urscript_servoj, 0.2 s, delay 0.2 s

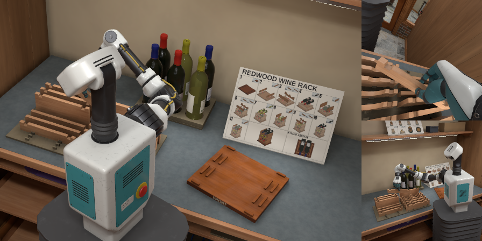R joints 34 60 91 106 -103 -60, 439 -405 196, 4 14 -99, 19 97 15, 2, tips 15 35 124, 16 59 125, 6 44 67, -10 40 60, -20 38 55. Torso joints 326. Base. Camera -613 707 1262, 40 -69 -61, -82 -56 10
servoj([0.5903, 1.0459, 1.5898, 1.8477, -1.8051, -1.0389])
rq_move(251)
set_thumb([0.015, 0.035, 0.124])
set_index([0.016, 0.059, 0.125])
set_middle([0.006, 0.044, 0.067])
set_ring([-0.010, 0.040, 0.060])
set_little([-0.020, 0.038, 0.055])
set_torso([0.326])
set_base([0.000, 0.000, 0.0000])

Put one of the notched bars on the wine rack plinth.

servoj([0.5905, 1.0461, 1.5922, 1.8478, -1.8047, -1.0369])
rq_move(255)
set_thumb([0.016, 0.044, 0.121])
set_index([0.017, 0.049, 0.122])
set_ring([-0.010, 0.040, 0.059])
set_little([-0.020, 0.038, 0.056])
set_base([-0.001, -0.001, -0.2330])
